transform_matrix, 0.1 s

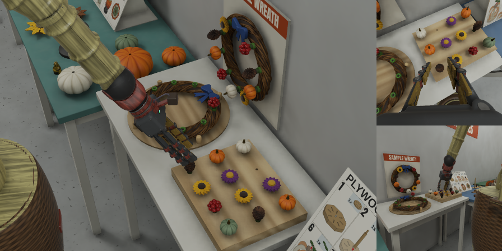R 555 81 89, 54 -12 -83, -20 -98 1, 47. Base. Camera 399 -929 1151, 12 71 -69, 98 -19 -3
matrix: 0.817 -0.198 0.542 0.555 -0.160 -0.980 -0.118 0.081 0.554 0.010 -0.832 0.089; gripper: 0.047
base: 0.000 0.000 0.000

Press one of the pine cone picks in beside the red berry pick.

matrix: 0.817 -0.197 0.542 0.555 -0.160 -0.980 -0.116 0.082 0.554 0.008 -0.832 0.085
